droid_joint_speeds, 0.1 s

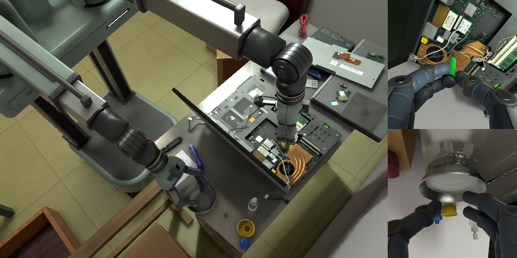R joints -3 70 70 9 -25 -102, 681 -124 45, 70 10 -71, -15 99 -1, 26, tips 0 -22 146, 12 21 146, -12 21 147. L joints -3 89 275 0 -78 -69, 790 135 139, 19 -1 -98, -30 95 -7, 6, tips 0 11 145, 12 -11 146, -12 -14 146. Torso joints 636. Camera 864 -259 828, -36 32 -87, 78 62 -10

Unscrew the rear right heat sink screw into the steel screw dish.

[0.00, 0.00, 0.001, 0.00, 0.00, 0.00, 0.79, 0.000, 0.000, 0.000, 0.000, 0.000, 0.000, 0.000, 0.000, 0.000, 0.01, 0.00, -0.003, 0.01, 0.01, 2.20, 1.00, 0.000, 0.000, 0.000, 0.000, 0.000, 0.000, 0.000, 0.000, 0.000, 0.000]
